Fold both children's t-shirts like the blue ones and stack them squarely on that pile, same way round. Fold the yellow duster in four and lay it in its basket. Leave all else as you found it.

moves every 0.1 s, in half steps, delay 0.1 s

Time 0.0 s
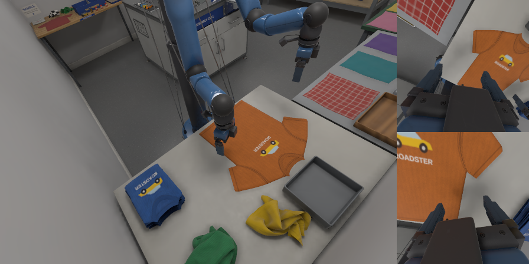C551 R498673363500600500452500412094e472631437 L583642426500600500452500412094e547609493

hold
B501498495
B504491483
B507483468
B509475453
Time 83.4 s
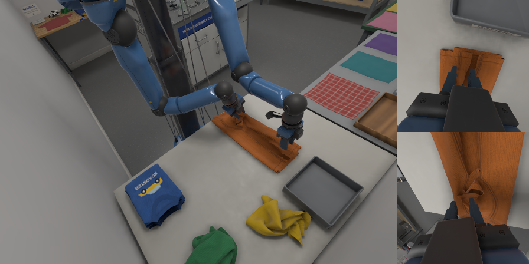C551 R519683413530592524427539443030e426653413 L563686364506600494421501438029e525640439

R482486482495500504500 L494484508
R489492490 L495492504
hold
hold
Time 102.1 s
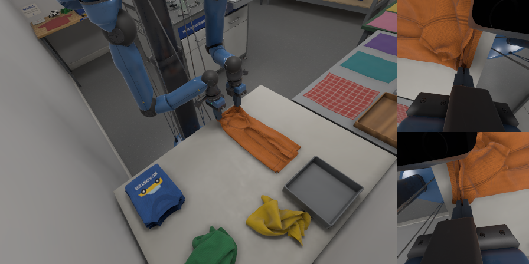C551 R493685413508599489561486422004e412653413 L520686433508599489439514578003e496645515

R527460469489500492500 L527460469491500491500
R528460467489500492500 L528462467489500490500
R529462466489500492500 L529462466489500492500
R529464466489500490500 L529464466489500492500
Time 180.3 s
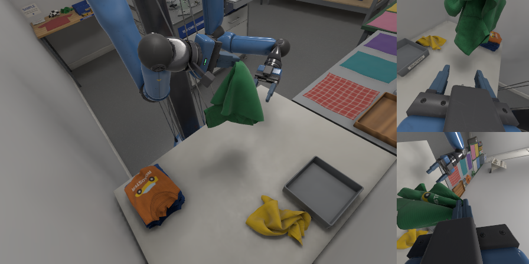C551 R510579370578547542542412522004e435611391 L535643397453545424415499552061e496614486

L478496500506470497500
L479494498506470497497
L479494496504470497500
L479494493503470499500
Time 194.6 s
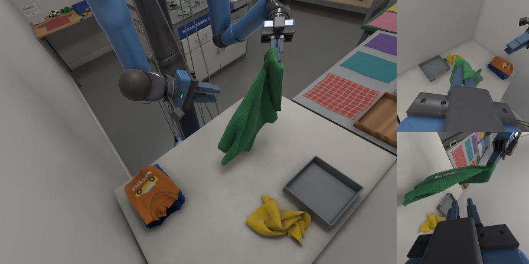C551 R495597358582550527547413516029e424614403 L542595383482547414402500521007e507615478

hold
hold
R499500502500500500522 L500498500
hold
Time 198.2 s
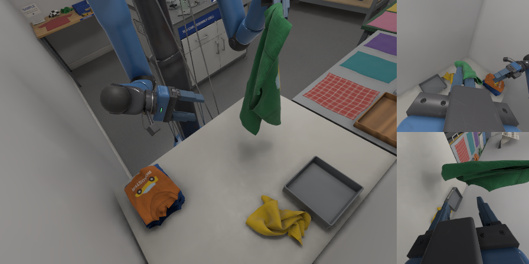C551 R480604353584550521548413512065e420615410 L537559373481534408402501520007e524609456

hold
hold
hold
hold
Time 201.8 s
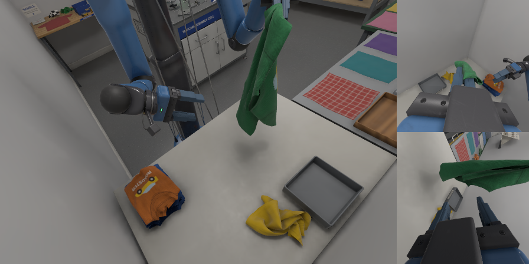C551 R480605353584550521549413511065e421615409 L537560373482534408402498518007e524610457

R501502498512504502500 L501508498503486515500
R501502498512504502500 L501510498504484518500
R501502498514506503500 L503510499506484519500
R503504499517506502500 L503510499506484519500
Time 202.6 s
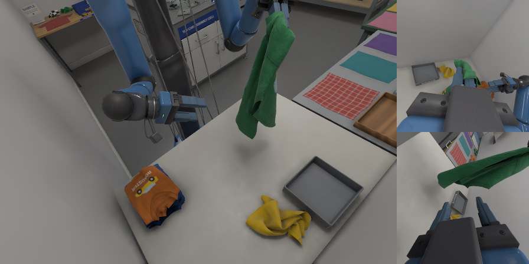C551 R481606352584547526551415488062e421615408 L538565372494539408404471494007e520611458

R503502499517506502500 L501512498504484518500
R504504497517506502500 L500512500504484518500
R504504497514504503500 L502514501506482519500
R503504499514504503500 L501512498506484519500
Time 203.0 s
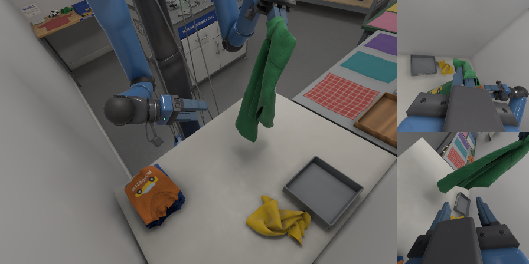C551 R482607352585544528551418475062e421615407 L538568371500543410411458480007e518611459

R503504499515506501500 L501512498506484519500
R505502498515506501500 L500512500505482521500
R505502498514504503500 L500512500503482520500
R505504498516504504500 L500514500504484518500
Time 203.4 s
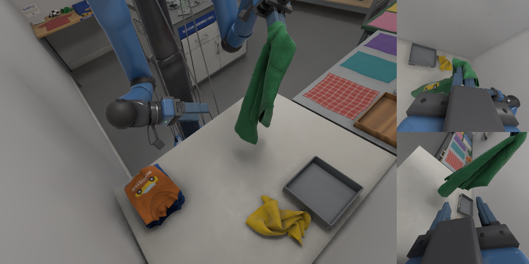C551 R483608351586542529551422464062e421615407 L539571371505547412422447467007e516611459

R505504498517506502500 L500514500506484519500
R505502498515506501500 L500514500506484519500
R503504499514506503497 L500514500506484519500
R504504497514506503497 L500514500506484519500
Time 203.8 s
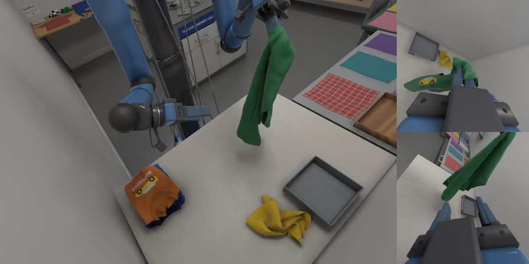C551 R484609351586540531550428452062e421614406 L539574371509552415435438455007e515611458

R505504498515504501500 L500514500506482519500
R507502499517504502500 L500514500504482518500
R506502501518504505500 L500512500502482517500
R506504501518504505500 L499514502502480517500
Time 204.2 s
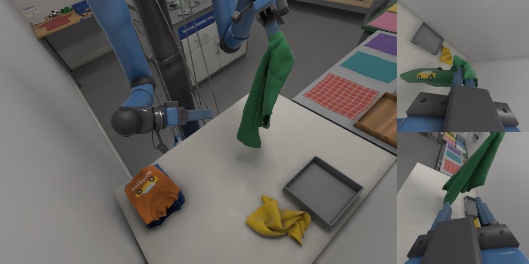C551 R485609350587537533550436442059e421614405 L539577371513557419452432445007e515611458

R507504499518504505500 L499514502503480515500
R509504500518504505500 L499514502502480514500
R510504503517502507500 L499514502502478514500
R512504504519502507500 L499516502502478514500
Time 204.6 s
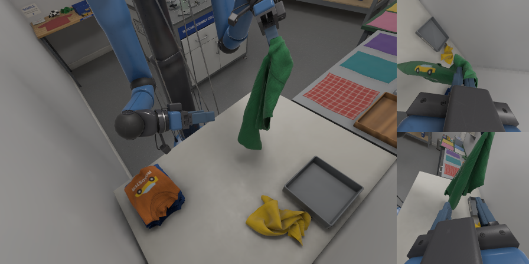C551 R487611350586536536550446432059e422614404 L539581371518560422469429437007e513612458

R514504503520504506500 L499516502502480514500
R516504504518504505500 L499516502501480516500
R515504506518502505500 L499516502501478516500
R517502507518502505500 L499516502502478514500
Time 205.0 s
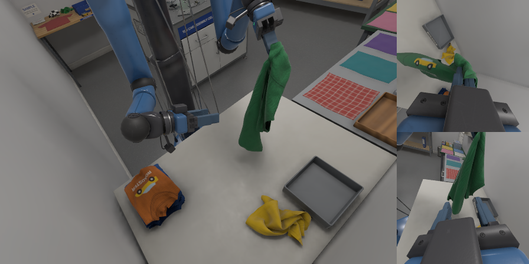C551 R490612351586534539551459424059e422614403 L539584371523564427489427433007e511612458

R517502507520504506500 L498516504502480514500
R517504507520504506500 L498516504502480514500
R519504507518502505500 L496516503503478515500
R520504506518502505500 L497516501502478517500
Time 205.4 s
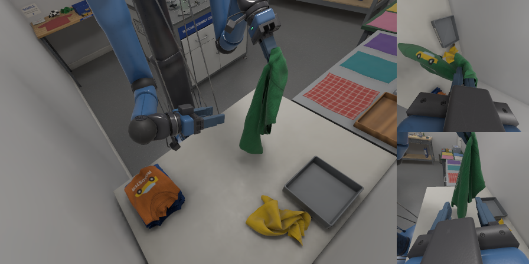C551 R494612352585531542550473418059e423614403 L538588372527568432508428431007e510612459

R521506507519504507500 L499516502501480516500
R520504508519504507500 L498518504502480514500
R520504508518504505500 L497518505502480514500
R520504508516502504500 L496516503502480514500
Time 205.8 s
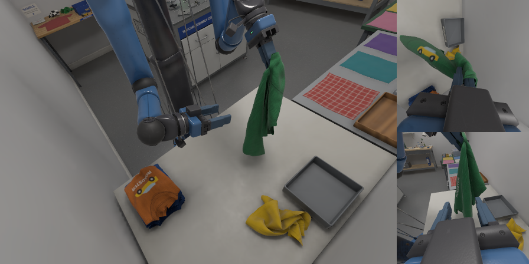C551 R499614354585529544549487414059e424614402 L538592372530573438528431433007e510612458

R517504507516502504500 L498514504502482513500
R513502505513502505500 L498510504502486510500
R512502504510502503500 L497508501501490507500
R505500503 L498504499500494504500
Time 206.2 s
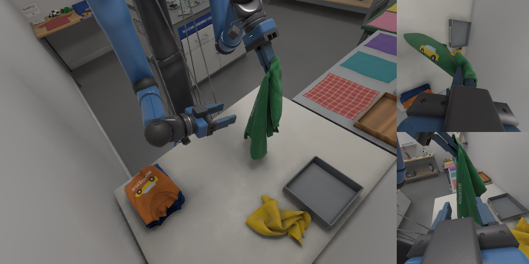C551 R503615355585526546548499412059e425614402 L537595373531576443542435436007e509612457

hold
hold
hold
hold
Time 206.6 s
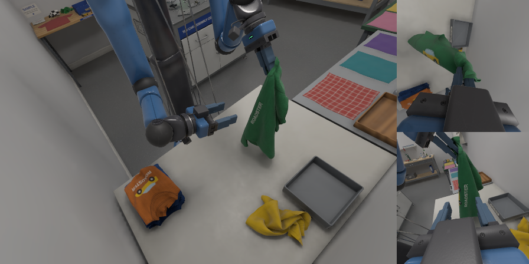C551 R503615355585526546547500412059e425614402 L537596373531577443544436437007e509612457

hold
hold
hold
hold
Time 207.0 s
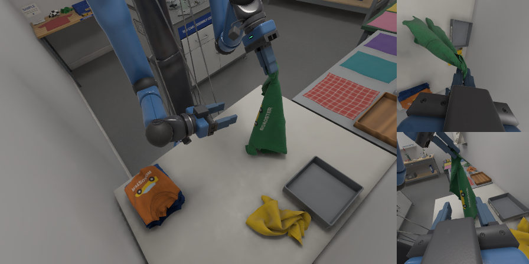C551 R503615355585526546547500412059e425614402 L537596373530577443544436437007e509612457

hold
hold
hold
hold
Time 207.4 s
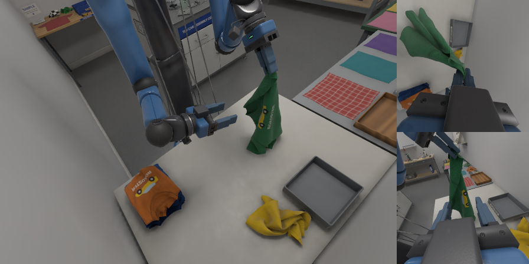C551 R503615355585526546547500412059e425614402 L537596373530577443544436437007e509612457

hold
hold
hold
hold
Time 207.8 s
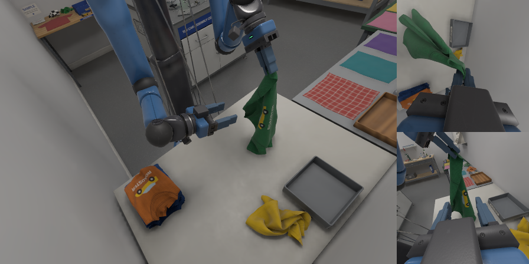C551 R503615355585526546547500412059e425614402 L537596373530577443544436437007e509612457

hold
hold
hold
hold
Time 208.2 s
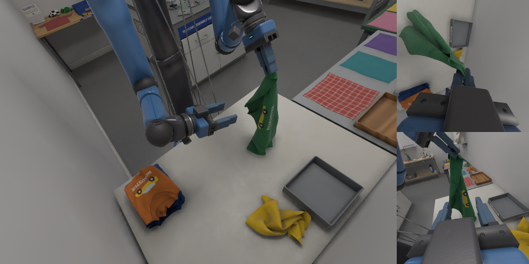C551 R503615355585526546547500412059e425614402 L537596373530577443544436437007e509612457

hold
hold
hold
hold
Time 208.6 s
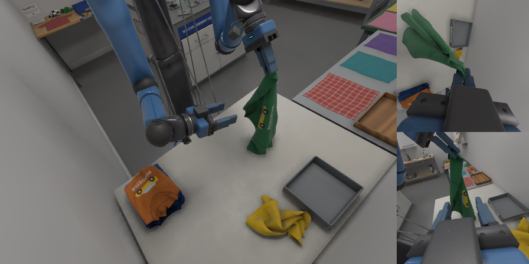C551 R503615355585526546547500412059e425614402 L537596373530577443544436437007e509612457

hold
hold
hold
hold
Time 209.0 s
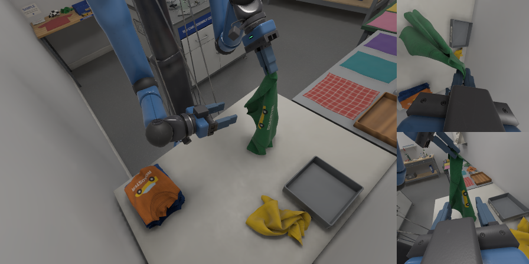C551 R503615355585526546547500412059e425614402 L537596373530577443544436437007e509612457

hold
hold
hold
hold
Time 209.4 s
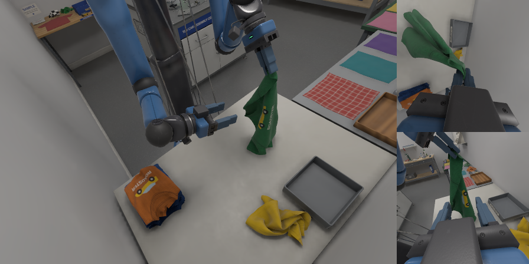C551 R503615355585526546547500412059e425614402 L537596373530577443544436437007e509612457

hold
hold
hold
hold
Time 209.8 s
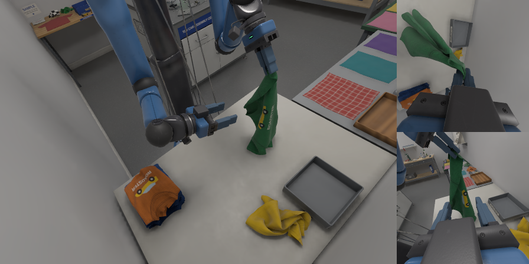C551 R503615355585526546547500412059e425614402 L537596373530577443544436437007e509612457

hold
hold
hold
hold
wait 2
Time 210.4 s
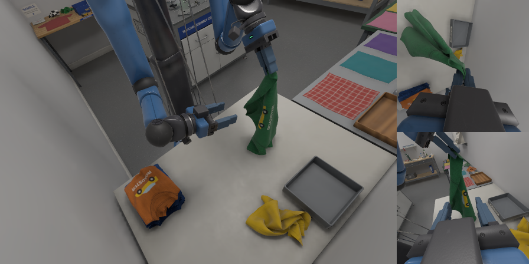C551 R503615355585526546547500412059e425614402 L537596373530577443544436437007e509612457

hold
hold
hold
hold
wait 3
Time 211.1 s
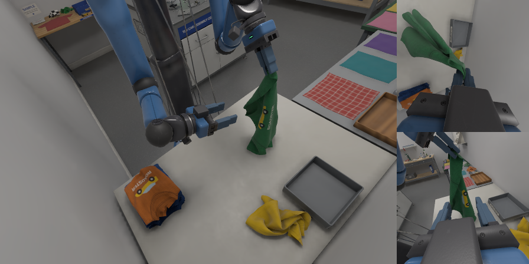C551 R503615355585526546547500412059e425614402 L537596373530577443544436437007e509612457

hold
hold
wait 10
R501498503500502500500 L499498502499496502500
R502498505501504498500 L500498500498492504500
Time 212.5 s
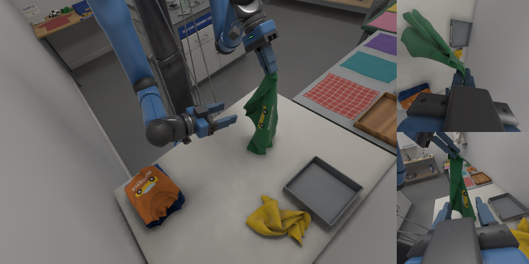C551 R503614355585526546547500412059e425614402 L537596373531577443545436437007e509612457

R503496508501506498500 L500498500497490505500
R502496510501508498500 L500498500495486506500
R501496512502510496500 L500496500494484508500
R502496514502510496500 L502496501495482509500
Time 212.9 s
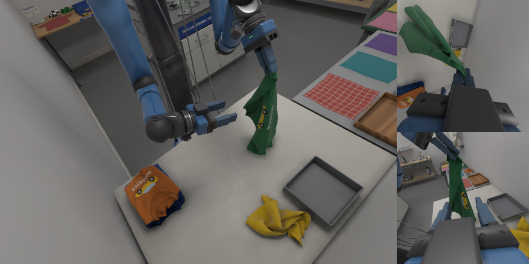C551 R504614357588524541542499409059e423614405 L537595372532576444553436444007e509611456

R502494513500510496500 L503496499495482509500
R502496513500512496500 L501498498494482511500
R502496513502512496500 L501498498494482511500
R502496513502510496500 L500496500494482508500
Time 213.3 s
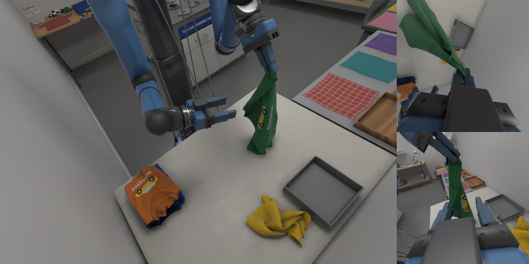C551 R504613360592521533534499406059e421615412 L538595372534577446565439455007e509611455

R502496513500510496500 L500496500494482508500
R502494513500510496500 L500496500495482509500
R502496513502510496500 L500496500495482509500
R503496511502510496500 L501496498495482509500
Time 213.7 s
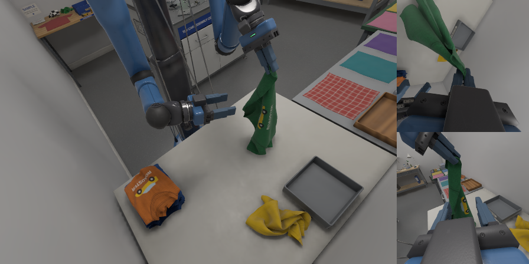C551 R505612363595518526527499404059e418615418 L538594372536577448575442467007e509611453

R503496511501510498500 L501498498495482509500
R502496513501512498500 L501498498494482511500
R502494513500512496500 L500498500494482511500
R502494513500510496497 L502496501494482508500
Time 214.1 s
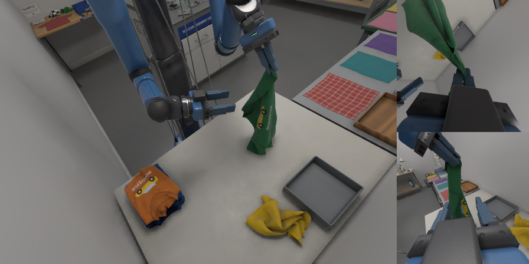C551 R506611365597516518519499402059e415614425 L538594372537578450583448480007e509610451

R502496513502510496500 L501496498494482508500
R502496513502510496500 L501496498495482509500
R502496513500510496500 L501496498495482509500
R502496513500510496500 L500498500495482509500
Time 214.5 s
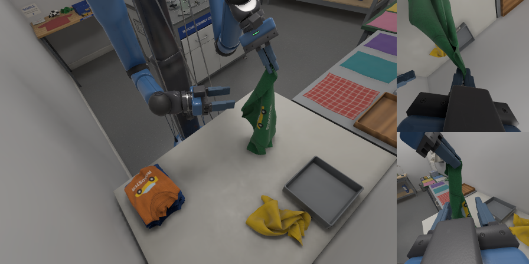C551 R507610368599513511511499401056e411613430 L538593371539579452588453494007e509609449

R502496513502510496500 L500498500495482509500
R502496513502512496500 L503496499494482511500
R502496513500512496500 L503496499493482510500
R502494513500510496500 L500496500494482508500
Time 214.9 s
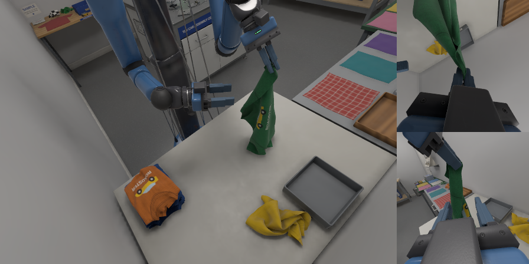C551 R507609371599510502502500400056e406611435 L539593371540580454591460509007e509608447

R503494511502510496500 L500498500495482509500
R502496510501508498500 L501500498496484507500
R501498507501506498500 L502500496495488504500
R502498505501506498500 L501500498495492504500
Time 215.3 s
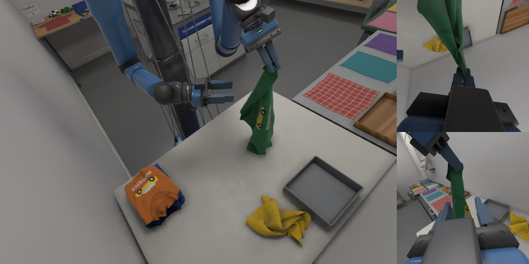C551 R508608373600508495495500400056e401609439 L539592371541580457591466522007e509608446

R500498504
hold
hold
hold
hold
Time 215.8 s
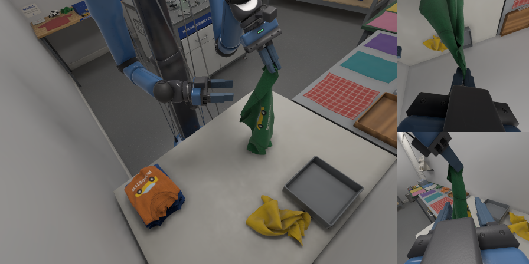C551 R508608373599507493493500400056e399609439 L539593371541580456591468525007e509608446

hold
hold
hold
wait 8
R500498500500498500500 L500498500501502498500
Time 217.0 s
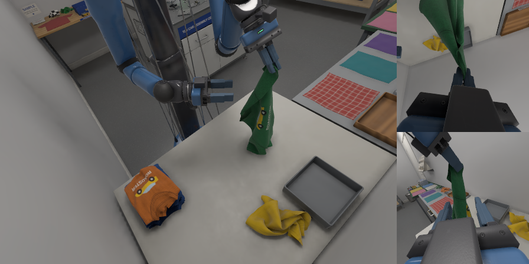C551 R508608373600507493493500400056e399609439 L539593371541580456591467525007e509608446

R499498497 L499496502503508495500
R500500496500496500500 L499494502506512492500
R499500497500494500500 L499496502507516490500
R497498496500494500500 L497496501506518488500
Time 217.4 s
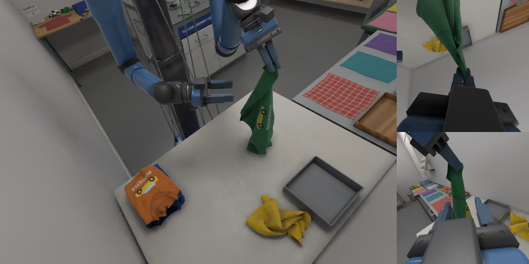C551 R508608373600508496496501400056e401609439 L539592371541580456591463517007e509608446

R497498494500494500500 L498496504506520488500
R498498495500494500500 L498496504506522488500
R498498495500494500500 L499498502506522488500
R498498495499494502500 L500498500506520488500
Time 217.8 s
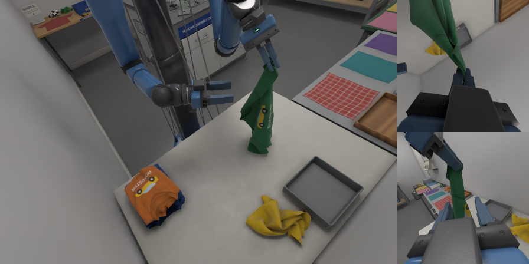C551 R507608372600508501501501400056e404610438 L539591371542578453588453501007e508608447

R498500495499494502500 L500496500507520486500
R498500495500494500500 L497496501507520486500
R498498495500494500500 L497498501505520487500
R498498495500494500500 L499498502505520487500
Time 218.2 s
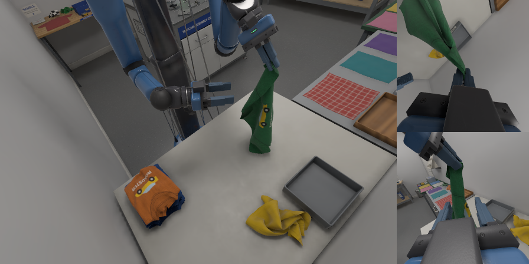C551 R507608370600508505505500400056e406611435 L538591371542576450582444485007e508609449

R498498495500494500500 L499498502506520488500
R498498495500494500500 L499496502506520488500
R498500495500494500500 L499496502507522486500
R498500495499494502500 L499498502507522486500
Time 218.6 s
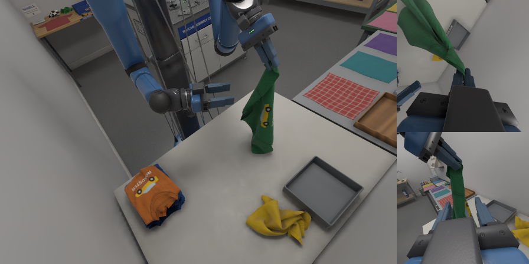C551 R506608369599508510510500400056e409612433 L538590372542574447572438470007e508610451

R498498495499494502500 L499498502506520488500
R498498495500494500500 L499496502506520488500
R498498495500494500500 L499496502506520488500
R498498495500494500500 L499496502506520488500
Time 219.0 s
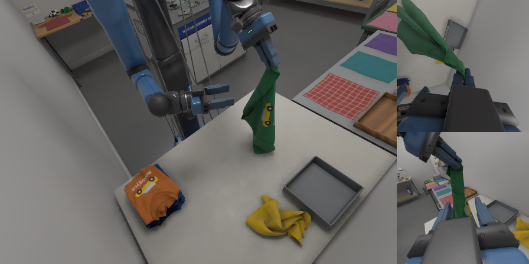C551 R506608368599509514515500401056e411613430 L538590372540572444559433456007e508610453

R498498495500494500500 L500498500507520486500
R498500495500494500500 L500498500507520486500
R498500495500494500500 L499498502506520488500
R498498495499494502500 L499496502506520488500
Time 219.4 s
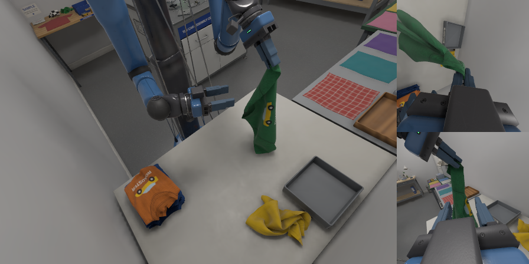C551 R506607366598509519519500402056e413614427 L538589372539571441544430444007e508611454

R497498496499494502500 L497496501505520487500
R497498496500494500500 L497498501505522487500
R498498495500494500500 L499498502506522488500
R498500495500494500500 L499496502507520486500
